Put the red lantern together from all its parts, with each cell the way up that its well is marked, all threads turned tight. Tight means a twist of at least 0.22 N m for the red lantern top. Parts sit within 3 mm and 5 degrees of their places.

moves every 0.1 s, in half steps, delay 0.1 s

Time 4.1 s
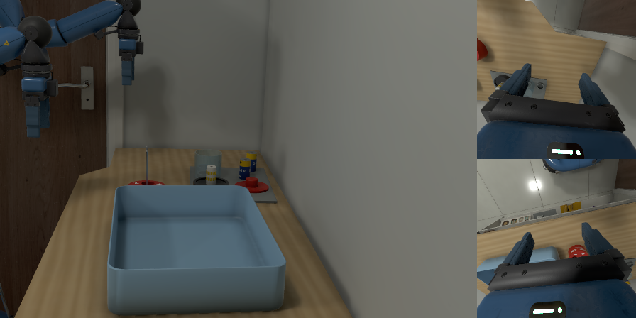C516 R387589614500600500491500600094e311555609 L421574729500600500491500600094e346541721

hold
B501500498
B505501494
B511502488
B516503482
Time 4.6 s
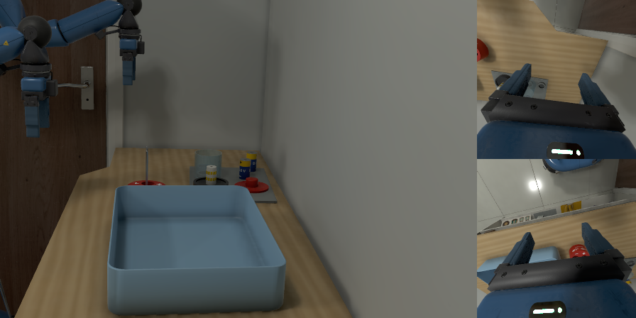C516 R388589612500600500493500600094e313555609 L424574726500600500493500600094e349541721

B520504477
B524504472
B528505467
B531505464
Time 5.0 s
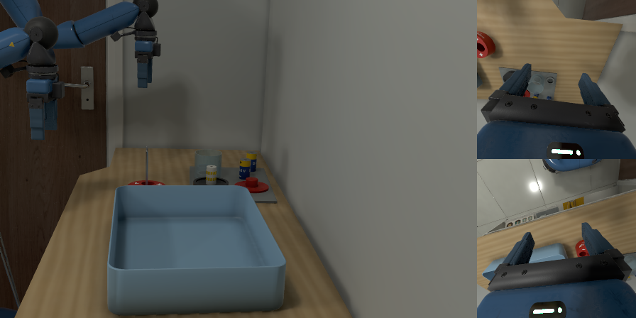C516 R395589606500600500501500600094e318555610 L440574717500600500501500600094e364541717

B533505462
B534505460
B534506459
B534506460
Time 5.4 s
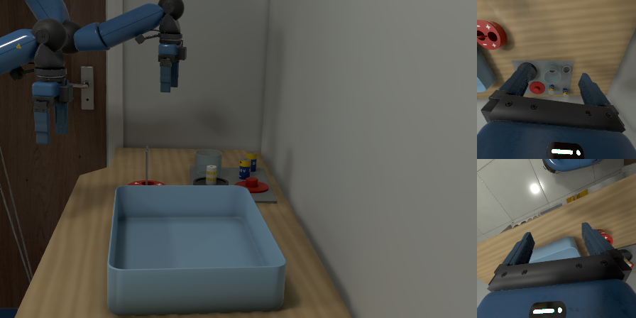C516 R401589597500600500512500599094e325555609 L458574703500600500512500599094e380541712

B533505461
B531505463
B529505466
B526504470
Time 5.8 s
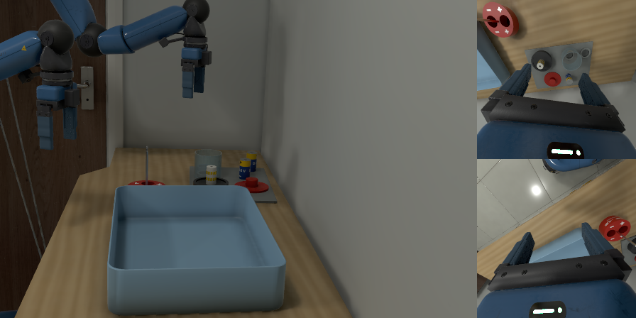C516 R408589586500600500525500597094e334555608 L478575683500600500525500597094e404541701

B522503475
B517503480
B512503485
B507502491
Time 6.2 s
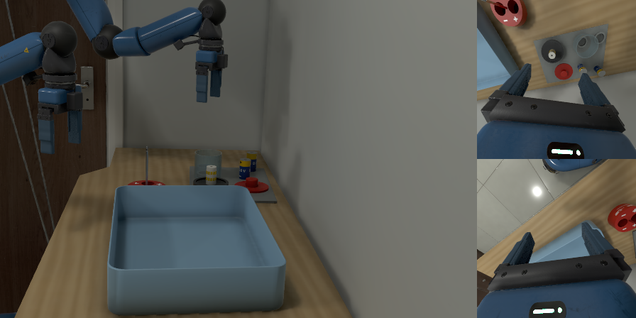C516 R410590580500600500531500595094e338555606 L487575672500600500531500595094e413541696

hold
hold
hold
hold
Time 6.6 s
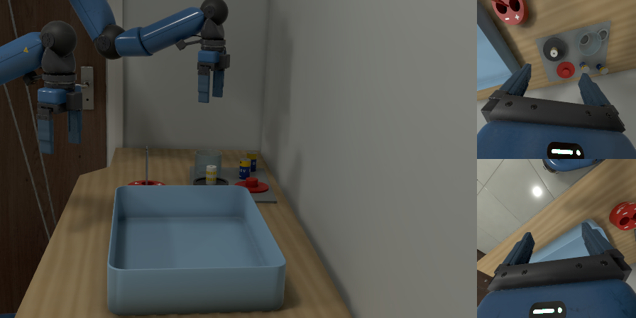C516 R410589580500600500532500595094e339555606 L487574671500600500532500595094e415541695

hold
hold
hold
hold
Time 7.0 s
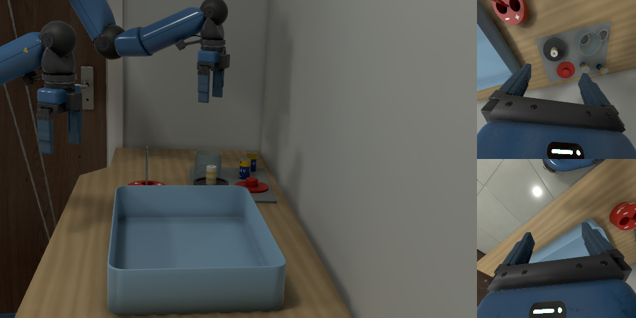C516 R410589580500600500532500595094e339555606 L487575671500600500532500595094e415541695

hold
L507508516500494496460
L520520537503488490460
L532534563505478484460
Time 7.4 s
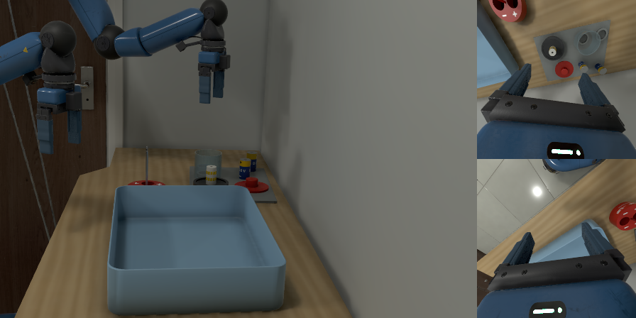C516 R410589580500600500532500595094e339555606 L489576674502600500529499596094e415541695

L543546584504468477461
L550552595504462470500
L554554600504458465500
L553554602504456463500
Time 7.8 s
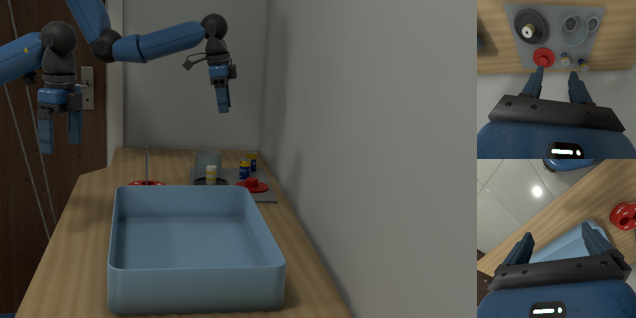C516 R410589580500600500532500595094e339555606 L500588695523597508498492600050e409545703

L553552599499458462500
L548548591497466466500
L542540578499472471500
L531530558498480480500
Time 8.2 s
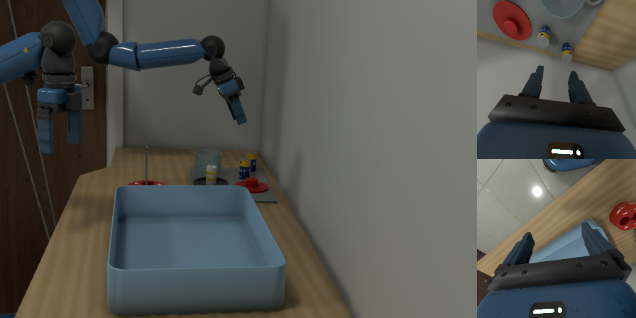C516 R410589580500600500532500595094e339555606 L510597713541590515473497596050e406547708

L518520536498488487500
L509508517
hold
L500498500
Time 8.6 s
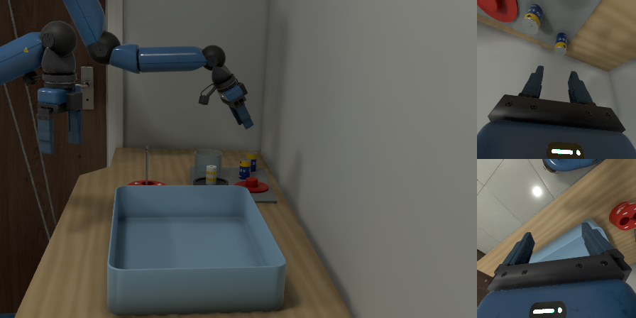C516 R410589580500600500532500595094e339555606 L514601720547587517465500594050e406547710

hold
hold
R500508500e500510500 L500510500e498510499
R500526500e500526500 L500526500e500528500
R500540500e499540502 L500540500e500540500
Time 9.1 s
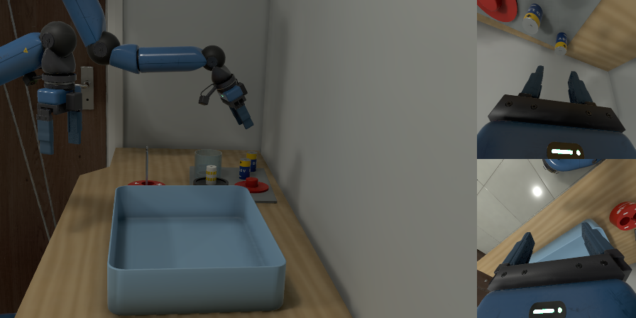C516 R410591580500600500532500595094e339558606 L514603720547587517465500594050e406550710

R500546500e497542501 L500546500e500542500
R500548500e497540501 L500548500e500540500
R500542500e497540501 L500542500e500540500
R499530502e503540499 L500528500e498542499
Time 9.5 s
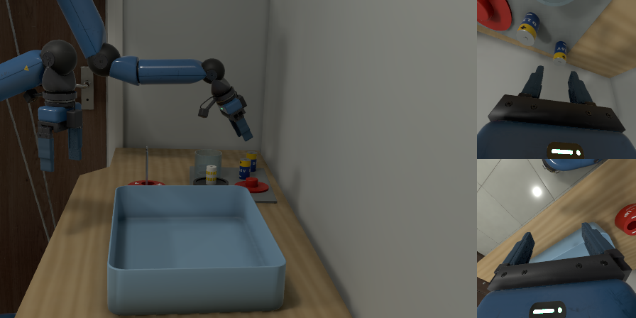C516 R410600580500600500532500595094e339565606 L514612720547587517465500594050e406557710

Re503524499 L498512499e497526501
hold
L500498500
R498502499
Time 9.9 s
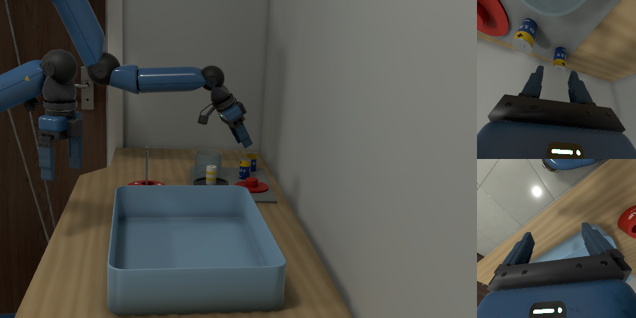C516 R410604580500600500532500595094e339570606 L514616720547587517465500594050e406562710

hold
hold
hold
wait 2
L507510509
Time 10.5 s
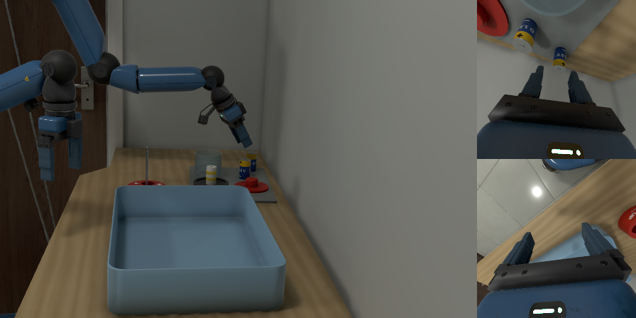C516 R410604580500600500532500595094e339570606 L514616720547587517465500594050e406562710

L514522515
L519534516
L521538515
L521538512
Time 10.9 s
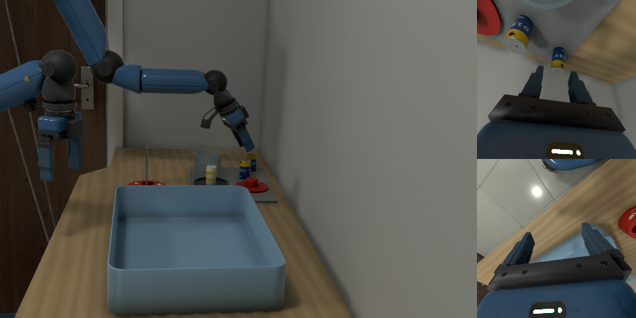C516 R410604580500600500532500595094e339570606 L516621722547587517465500594050e410560711

L518532509
L513524505
L508516502
hold
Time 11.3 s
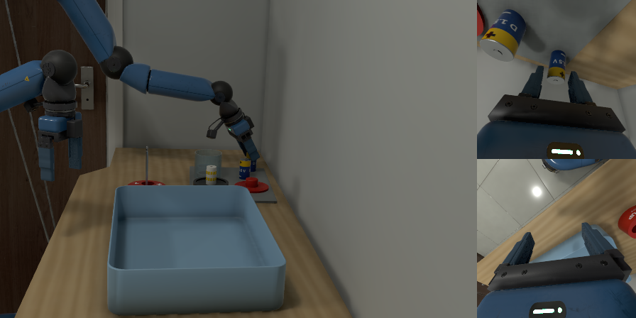C516 R410604580500600500532500595094e339570606 L520628725547587517465500594050e416557712

hold
L500500500498500499470
L500500500
L499500502500500500500
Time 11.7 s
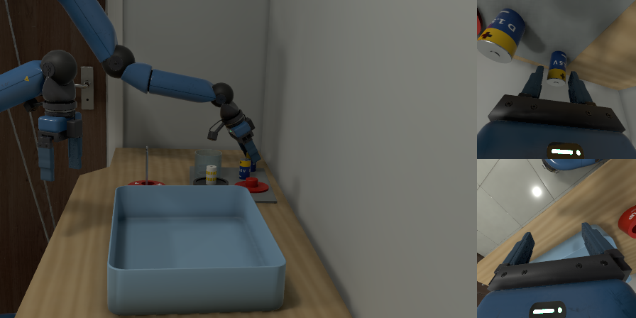C516 R410604580500600500532500595094e339570606 L521629725547587517465501594050e416557712

hold
hold
hold
hold
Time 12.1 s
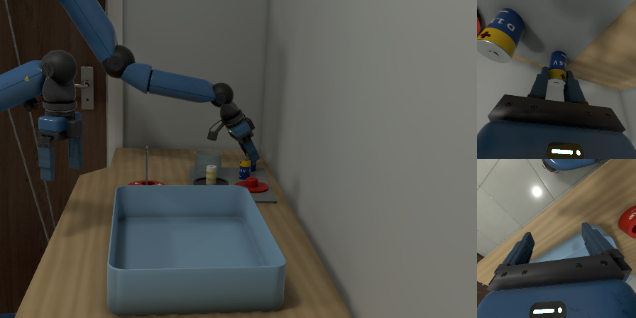C516 R410604580500600500532500595094e339570606 L521629725547587517465500594032e416557712

hold
R515492514504500493460 L498480499
R534484532513500487460 L499458497497500501500
R553476552524500484460 L494440487478496506500
R567468570535500484500 L485434475457492514500
